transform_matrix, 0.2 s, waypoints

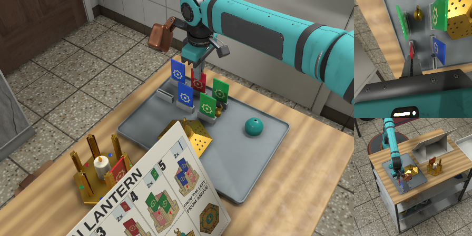R 846 30 894, 0 0 -100, -35 94 0, 3. Base. Camera 259 492 1581, 54 -35 -77, -56 -83 -2
matrix: -0.935 -0.353 0.004 0.846 -0.353 0.935 -0.001 0.030 -0.003 -0.002 -1.000 0.894; gripper: 0.003
base: 0.000 0.000 0.000

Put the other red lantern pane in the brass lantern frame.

matrix: -0.935 -0.354 0.005 0.846 -0.354 0.935 0.002 0.030 -0.006 0.000 -1.000 0.906; gripper: 0.000
